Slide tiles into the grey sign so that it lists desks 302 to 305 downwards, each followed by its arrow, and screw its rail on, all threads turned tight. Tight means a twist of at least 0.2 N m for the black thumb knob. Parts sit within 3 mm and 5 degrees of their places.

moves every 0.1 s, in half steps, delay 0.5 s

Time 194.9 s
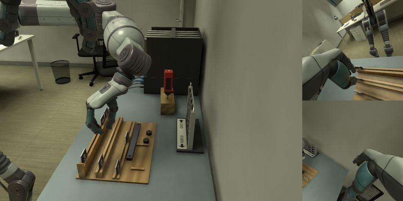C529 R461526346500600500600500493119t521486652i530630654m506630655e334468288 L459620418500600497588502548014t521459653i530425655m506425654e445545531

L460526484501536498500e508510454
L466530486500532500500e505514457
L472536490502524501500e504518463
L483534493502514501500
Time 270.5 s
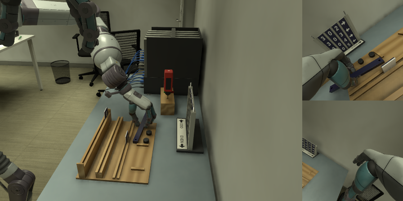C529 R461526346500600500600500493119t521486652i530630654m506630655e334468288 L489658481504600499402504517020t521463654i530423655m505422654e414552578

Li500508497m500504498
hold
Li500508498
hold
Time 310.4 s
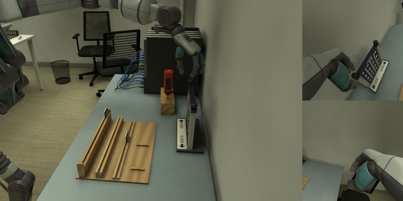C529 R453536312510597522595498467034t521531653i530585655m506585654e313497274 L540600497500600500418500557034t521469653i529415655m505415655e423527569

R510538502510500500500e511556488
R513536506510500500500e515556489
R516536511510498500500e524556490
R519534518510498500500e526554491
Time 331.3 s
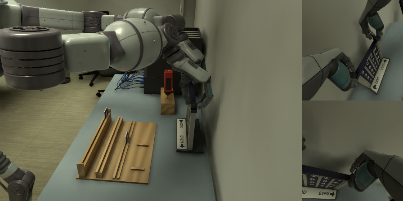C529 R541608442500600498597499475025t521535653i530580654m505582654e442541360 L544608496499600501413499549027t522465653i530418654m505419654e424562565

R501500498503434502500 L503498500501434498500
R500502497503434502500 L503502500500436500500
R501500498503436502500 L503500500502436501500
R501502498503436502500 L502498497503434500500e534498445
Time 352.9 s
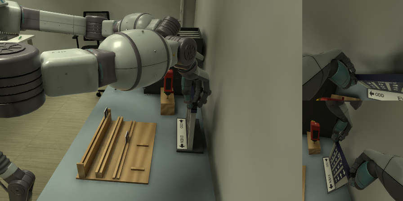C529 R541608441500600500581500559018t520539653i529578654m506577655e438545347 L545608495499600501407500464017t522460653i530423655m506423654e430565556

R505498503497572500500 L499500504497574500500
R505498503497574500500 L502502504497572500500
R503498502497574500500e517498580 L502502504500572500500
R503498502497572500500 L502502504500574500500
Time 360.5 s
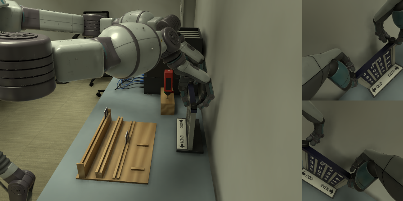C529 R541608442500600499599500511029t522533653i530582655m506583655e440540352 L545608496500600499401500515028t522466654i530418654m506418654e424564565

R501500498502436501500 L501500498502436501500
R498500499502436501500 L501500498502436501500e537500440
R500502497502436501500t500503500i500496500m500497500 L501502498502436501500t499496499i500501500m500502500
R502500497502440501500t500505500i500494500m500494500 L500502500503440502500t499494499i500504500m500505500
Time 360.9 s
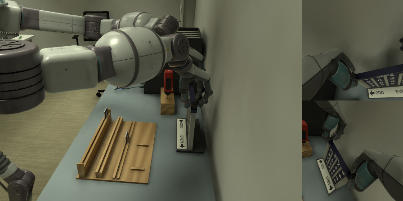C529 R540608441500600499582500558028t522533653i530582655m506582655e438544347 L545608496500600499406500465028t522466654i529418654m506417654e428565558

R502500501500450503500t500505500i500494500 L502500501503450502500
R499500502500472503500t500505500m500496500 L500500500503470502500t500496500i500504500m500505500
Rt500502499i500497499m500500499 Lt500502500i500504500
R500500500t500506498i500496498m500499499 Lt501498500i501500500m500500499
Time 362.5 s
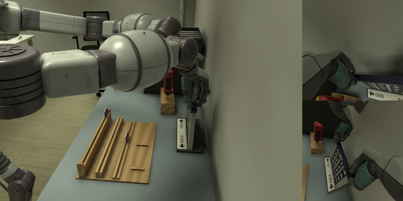C529 R540608441500600500581500558017t521539653i531575655m506577655e438546347 L545609495499600501406500465017t522460653i530423654m505423654e429565557

R502500501498574499500e516492558 L500500503497574500500e495496507
R502500501497574500500 L500500503497574500500
R502500501499572502500 L502500504499572502500
R503500502499572502500e516498582 L502502504499572502500
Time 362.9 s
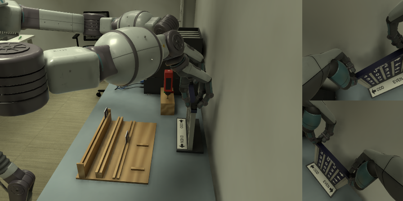C529 R541608442500600500599500516017t521538653i531575655m506577655e439545349 L544609495500600501400500510017t522461653i530423654m505423654e425563564

R503500500497574500500t503508498 L500500503499574502500
R503498500497578500500 L500502503499578502500
R503500500499582502500e507506615 L502502504499582502500t498492498m501502499
R502500501498568503500t501505499i499498499m500498499 L502500501499568502500t499496499i500502500m501501500
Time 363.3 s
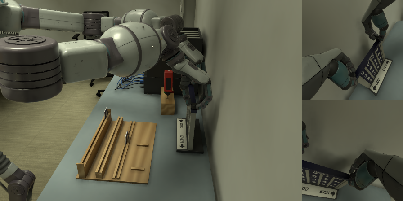C529 R541608442500600501593500463017t521539653i531575655m506577655e442545360 L544608496500600501419500559017t522461653i530423653m505423654e424562565

R499498502496536502500t499500500i500501500m500499500 L503500500500536500500t499500500i500501500m500501500
Rt499499500m500500499 L501502498502512501500t500501500i500499500m499500500
R497500500t500498500i500501500m500500499 Lm499499500
Ri500501500m500501499 Lt500501500i500499500m500498500
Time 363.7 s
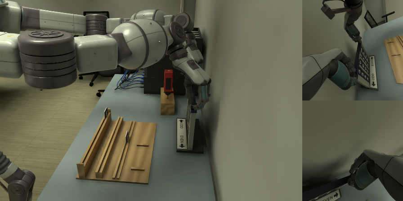C529 R542608441501600502553501415017t522538653i531574654m506577655e445546383 L544608496500600500470500595017t522460653i530423654m505423654e433563552

Rt500498500i500502500m500501500 Lt500501500i500498500
Rt500495500i500505500m500504500 Lt499502500i500498500m500498500
Rt500496500i500505500
Rt500498500 L500498500i500501500
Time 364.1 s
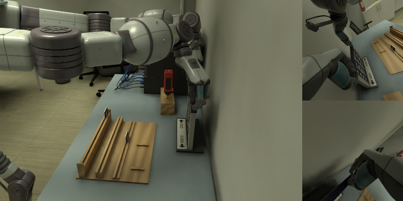C529 R542608442500600500539500408019t522537653i531576655m506579655e445546391 L544608496500600500486500599020t523462653i530422654m505423654e437561546

R500500500500498500500i500502500 L500498500500496500500t500501500i499500500m500498500
R500500500500480500500 L500500500500478500500t500501500i500499500
R499500502500458500500 L500502500500458500500m501498500
R497500500502438501500i499500500e499492411 L500500500498440499500t499501500i500498501e459508569
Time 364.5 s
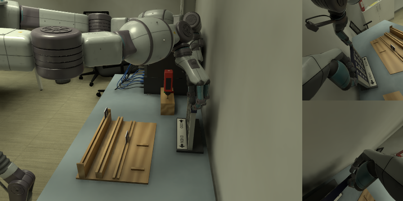C529 R542608442500600500539500408027t522533653i531580654m506582655e445546391 L544609496500600500486500599024t522464653i530420654m505421654e437561546

R497498500502428501500 L500496497500428497500
R497498498503424500500 L497496498500424497500
R496500499503424500500m500499500e485494406 L498498496498424499500t500501500
R497502498502426501500 L501500498498426499500e473504532
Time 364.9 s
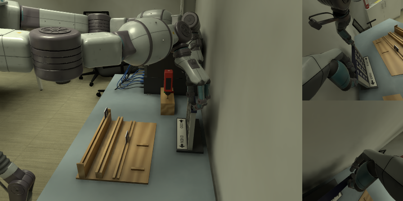C529 R542609442500600499553499415029t522533653i531582655m506583655e445546385 L544609496499600501471499596026t522465653i530420654m505419654e434563550

R498502499502426501500 L502500497500428497500
R498504499502426501500e484504432 L501504498500426497500
R498500499504424501500e483492437 L503498500500422497500
R497498498504422501500 L501496498501422498500
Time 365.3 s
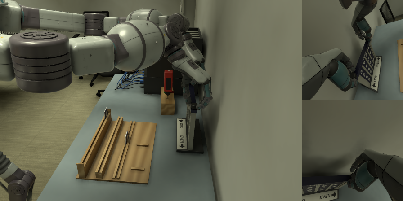C529 R541608442500600499589500455029t522533653i530582654m506583655e443544366 L544608496499600501425499567027t521466653i530418655m506418654e426562563

R498500496503426500500 L502498497501428498500
R501500496503432500500 L502500497501432498500
R502502497503434502500e495518489 L503500500503432500500e529498459
R500502500503434502500 L503500500503434500500
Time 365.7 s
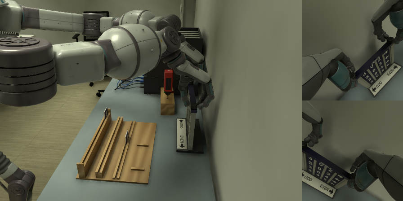C529 R541608442500600499600500508028t522533653i530582654m506582655e440543352 L544609496499600499402499518028t521466653i530418655m506418654e424563565

R500498500502436501500 L503498500503434500500
R500500497502436501500 L502502501502434501500
R501500498502436501500t500502500i500498500m500498500 L503500500502436501500t500499500i500503500m500502500e535498436
R501502498502440501500t500505500i500495500m500495500 L503500500502440501500t500496500i500505500m500504500
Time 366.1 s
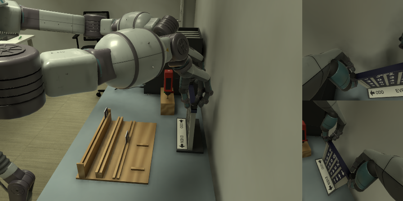C529 R540608441500600499586500552028t522533653i530582654m506582655e438546347 L544609495500600499404500472028t521466653i530418655m506418654e427564561

R500500500502448501500m500495500 L501500498503448500500i500506500m500504500
R500502500499470502500t500504500i500495500m500495500 L497502500503468502500t500496500m500505500
R500500500499490502500t500501500i500499500m500500499 Lt500497500i500501500
Rt500505498i500498499m500500499 L500498500t500501500i500502499m499500500
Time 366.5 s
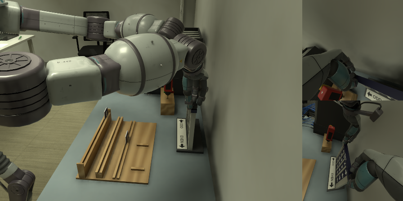C529 R540608441500600500547500588028t522534653i530582655m506582655e439553352 L545608496500600499432499427028t521466653i530419655m506418654e435565547

R500500500500508500500t500509497i500497498m500499499 L498498499500508500500t500497499i500504499m500500499
R502500501498532499500t500507498i500497499e492490463 L498498499500532500500t500494498i500506498m500501499
R500500503498556499500t500506499 L497500500500554500500t500493498i500507498e473494559
R498498503500566500500t500506499 L497498500500566500500t500495499m500502499
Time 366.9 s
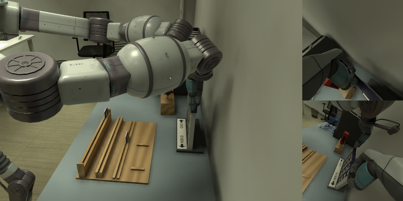C529 R540608441500600500524499597020t522536654i530577655m506577655e441555359 L545609496500600500452500412020t522463653i530423655m506422655e439565540

R499498504501566498500t500507498i500497499 L497498500498568499500t500494499m500502499
R500500503501566498500t501508498i500496499m500497499 L499498502498566499500i499507498m500503499
R500500503501566498500 L498498503498566499500t500493498i499506498e465494556
R502500504501568498500e501478498 L498498503497568500500t500492498i499507498
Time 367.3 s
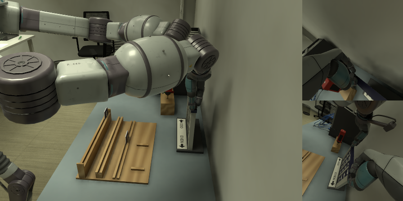C529 R540608441500600499545501590018t522538653i530576654m506577654e440552353 L545609495499600501434500425018t522461652i530424655m506422654e436564546

R502498504501570498500i500496499 L498498503497570500500e471480548
R503500502500572500500t502508498 L498500503497572500500
R503498502500572500500 L498498503497572500500
R503500502498574499500e515488548 L499500504497572500500
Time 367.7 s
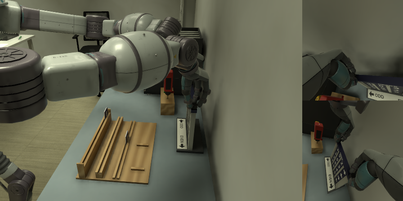C529 R540608441500600500578500563018t521539653i530576654m506577654e438548347 L545609495500600501409500459018t522461653i530425654m506423654e431564555

R503500502498574499500 L499500504498574499500
R503498502497572500500 L501500506497574500500
R503498502499572502500e516496578 L501500506499572502500e514502480
R504500501499574502500 L502500504499572502500
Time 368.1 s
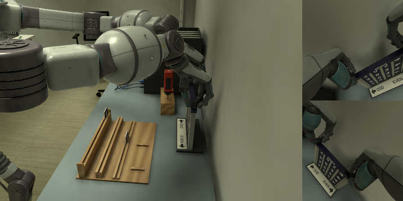C529 R541608442500600501600500510017t521538653i530576654m506577654e440543351 L544609495500600501401499516017t522461653i530424655m505423654e424561565

R503498500497574500500 L502500504499574502500
R502500501497578500500e511506603 L502502504499578502500
R503500500499582502500 L502502504499580502500
R502500501498568503500t501505499i500498499m500498499 L502500504499566502500t499496499i500504499m500501500
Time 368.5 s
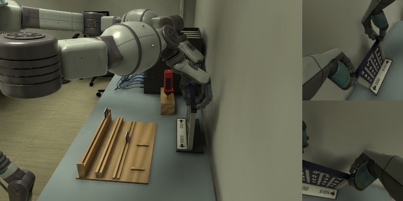C529 R541608442500600501591500457017t521539653i530575654m506577654e443543364 L544608496500600501424500565017t522461653i530424655m505423654e425562564

R499502502498536503500t500501500i500501500m500499500 L502500501500536503500t500499500i500501500m500501500
R499500502497500500500t500499500m500500499 L502500501502500501500t500501500i500499500m500499500
R497502500499470502500t500498500i500501500m500500499e502490460 L501500498502468501500e480502535
R497502500499448502500t500498500i500501500m500501500 L500500500500446500500t499501500i500499500m500498500
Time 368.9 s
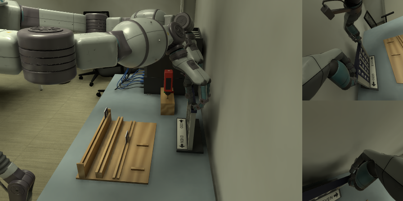C529 R542608442501600501553501415017t521539653i530575654m506577654e445544383 L544608496501600500471500596017t522461653i530424655m505423654e433562552

R496500502500432500500t500498500i500502500m500501500 L500500500500432500500i500499500m500498500
R496502502502424501500t500497500i500503500m500503500e493492402 L500500500498426499500t500503500i500497500m500497500
R497500498502424501500t500498500 L501498498500424497500t500502500m500497500
R497498498502426501500i500502500 L500500497498424499500i499498499m500498500
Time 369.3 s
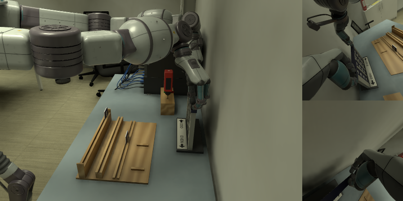C529 R542608442501600500545500410019t521538653i530576654m505578654e445545389 L544608496500600500480500598020t523463653i530423655m505423654e436561547

R496500499502426501500i500502500m500501500e485498421 L500500497498426499500e478518521
R497500500503426502500i500502500 L501500498500426497500i500498500
R498500499503424502500t500499500e481494433 L504500498500424497500t499501500m500499500
R500500497503424502500i499501501 L504498498500422497500
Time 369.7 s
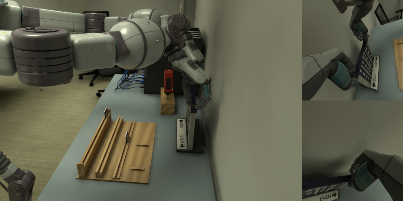C529 R542608442500600499586499449025t521535653i530579654m505581654e444542368 L544608496499600501430499572025t522465653i530420655m505420654e426562562

R500498497503426500500e485504455 L502500497501426498500
R498502496503430500500i500501500 L501502498503430500500
R500500497503434502500 L503500500503434500500
R501502498503436502500 L501500498500436500500
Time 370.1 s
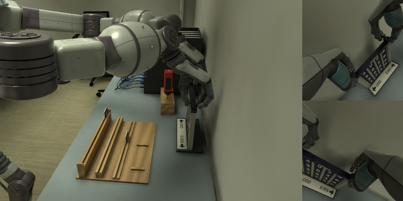C529 R541608442500600499600500501026t521535653i530581654m505582654e441541353 L544608496500600500403500525027t522465653i530418655m505419654e423564565

R501500498502436501500 L503500500500434500500
R501500498502436501500 L503500500502434501500
R501498498502436501500 L501502498503436502500e536500438
R500502497502438501500t501502500i500498500m501497500 L500502500503438502500t500497500i500504500m500503500
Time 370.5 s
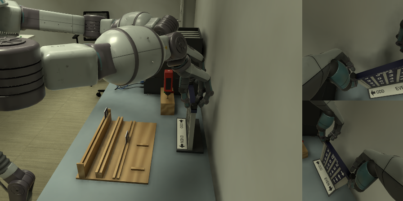C529 R540608442501600499589500546027t521534653i530582654m505582654e439542347 L545608496500600500402500479028t521466653i530418655m505418654e426565561

R501502498502440501500t501504500i500497500m501496500e514514554 L500500500503440500500t500495500i500505500m500504500
R500500500500456503500i500497500m500496500 L501498498503454500500i500506500m500504500
R499498502499478502500i500496500m500496500 L500500500502478501500t500496500i500504500m500504500
Rt500498500 Lt500499500i500502499m501500500
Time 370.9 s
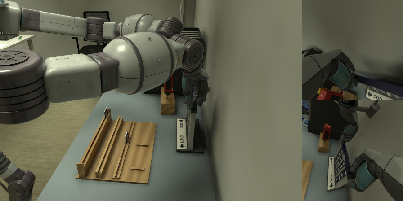C529 R540608441501600500553500585028t521534653i530582654m505582654e439551350 L545608496500600499427499432028t521466653i530418655m505418654e434567549

R500498500i500496500 Lt500496499i500503499m501500500
R500498500500518500500t500502500i500501500m500501500 L500500500502516501500t501492497i500505498m500501499
R502500501500544500500t500507499i500499499m500499499 L500500500502542501500e482494543
R500500500500562500500t501508498i500498499m500498499 L497498500500560500500t500492498i500506498m500503499
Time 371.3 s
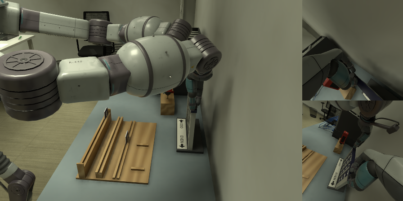C529 R540608441500600501525499597022t522536653i530579654m506578654e441553358 L545608495501600500451500413020t521462653i530422655m505421654e438567540

R498498503500566500500t501508498 L496498502498566499500
R499498504501566498500i499496499m500497499e490460461 L498498503498566499500
R499498504501564498500e494468477 L498498503498566499500m500503499
R499498504501564498500t501507499e495498489 L498498503497566500500
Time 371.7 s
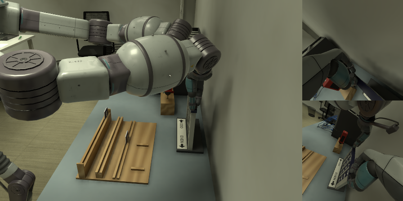C529 R541609441500600500538500593020t521537653i530577654m506577654e440552355 L545609495500600501440500420018t522461652i530424654m506422654e437566543

R500498503500566500500 L498498503499568502500e470486550
R502498504498570499500i500496499e507498515 L498498503500570500500e473480545
R502498504498572499500 L499498504498572499500
R502498504498574499500t502508498i500495499m500496499 L499500504497574500500
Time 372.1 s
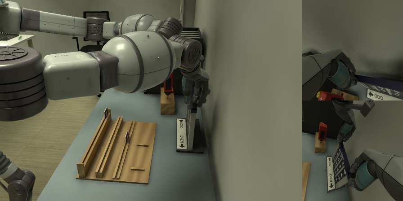C529 R541608441500600500573500569018t521538652i530577654m506576654e439547348 L545609495500600501412500452018t522461653i530424654m506423654e432566552

R502498504498574499500e516488553 L499500504497574500500
R503498502498572499500 L501500506497572500500
R503498502498572499500 L501500506497572500500
R503500502497574500500e517494580 L502500504497572500500
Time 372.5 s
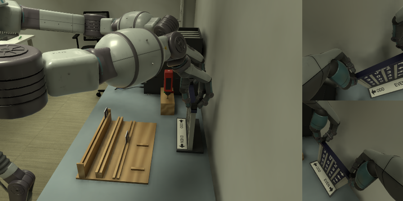C529 R541609441499600501597500525018t520538653i530577654m506576654e439546348 L544609495500600502400500500017t522461653i530424654m506423654e426564562

R503498502497574500500 L502500504499574502500
R503498502497574500500 L502500504499576502500
R503500502496578502500e509504609 L502502504499580502500t496492498
R503498502498582503500i500497499 L502502504499582502500t496493498i499505499
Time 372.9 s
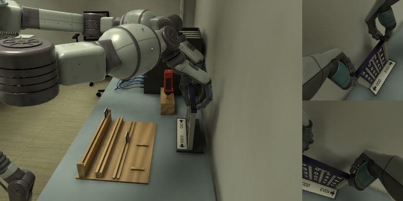C529 R541608442500600502594500466018t521538653i530576654m505576654e442546360 L544608496500600501418499557017t523461653i530424654m506423654e424563564

R502498501497560500500t501503499i500498499m500498499 L502500501499558502500t497497499i500502500m500501500
R500500503497526500500t500499500i500501500m500499500 L503502500500526503500t500501500i500501500m500499500
R499500502m500500499 Lt499501500i500499500
Rt500498500 Lt499501500
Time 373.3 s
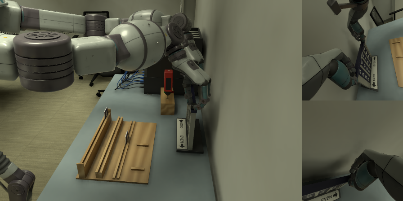C529 R542608441501600501562501421017t521538653i530576654m505576655e445546379 L544608496500600500461500592016t525460653i530424654m505423654e431564554

Rt500498500i500502500m500500499 Lt499501500i500499500m500499500
Rt500497500i500503500m500502500 Lt499502500i500498500m500498500
Rt500495500i500506500m500506500 Lt498505500i501495500m500495500
Rt500497500m501507500 Li500495499m500496500
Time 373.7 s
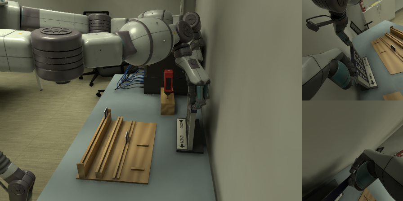C529 R542608442501600501539500408019t521538653i530576654m505578655e445547391 L544608496500600500486500599019t526461653i530423655m505423654e437562545

Rm501505500 Li500497500m500497500
R500500500500492500500m501501500 L500498500500492500500t498501500
R500500500500470500500t501499501m500499500 L500498500501470498500t498501500m500499500e476504542
R498500499500448500500 L500500500501448498500t498501500i500499500
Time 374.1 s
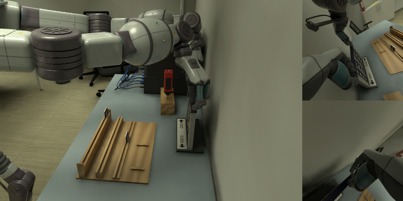C529 R542608442500600500539500408024t521535653i530579654m505579655e445547391 L544609496500600500486500599022t526463653i530421655m505421654e437562545

R496498499500434500500e497488407 L498498499498434499500m500499501
R496498499502426501500 L498498496498426499500t499501500
R496498499502424501500 L498498496498424496500e459496562
R498500499502424501500 L501498496498426496500
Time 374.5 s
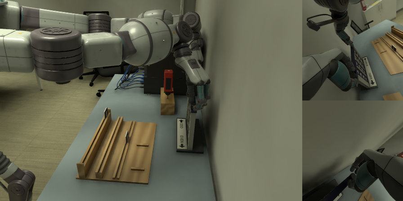C529 R542608442500600500544500410031t521533653i530583654m506585655e445547390 L544608496499600500481500598030t524467653i530417654m505417654e437562546

R498502499503426500500e484498418 L501498498498426499500e478502528
R498502499503426500500 L501500498498426499500
R497502498502424501500e481496433 L502500497500424497500
R497500498503422502500e483494444 L502498497500424497500
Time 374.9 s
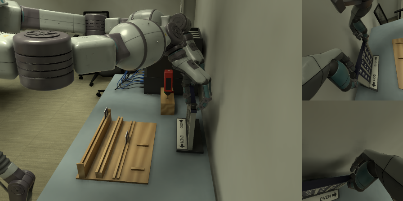C529 R541608442500600499585500447031t521532654i530583654m506584654e444545368 L544608496499600501431499573032t522468653i530416654m505416655e426563562

R500498497504424501500 L502498497501426498500
R500500497504430501500 L501502498503428500500
R500502497503432500500 L501502498503432500500
R501500496502434501500e496520492 L504500498501434498500
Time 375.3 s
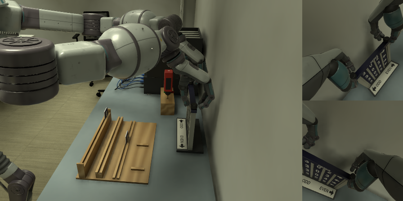C529 R541608442500600499600500493031t521532654i530583654m506584654e441545357 L544609496499600500405499533032t522468653i530416654m505416655e424563565

R501500498502434501500 L503500500501434498500e534500451
R500498500502434501500 L501500498502434501500
R498502499502436501500 L501498498502436501500
R501500498502438501500t500505500i500499501m500496500 L501500498502438501500t499497500i499503500m500504500
